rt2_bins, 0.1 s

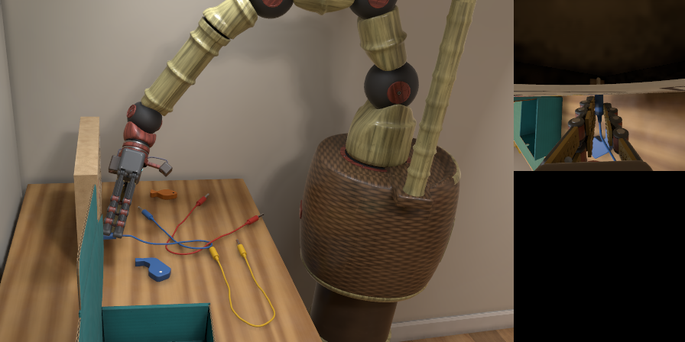R 631 286 77, 5 71 -70, 25 -69 -68, 14. Camera 302 1241 734, 2 -90 -44, -99 -8 10

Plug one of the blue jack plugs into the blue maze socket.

0 128 128 128 128 128 128 201
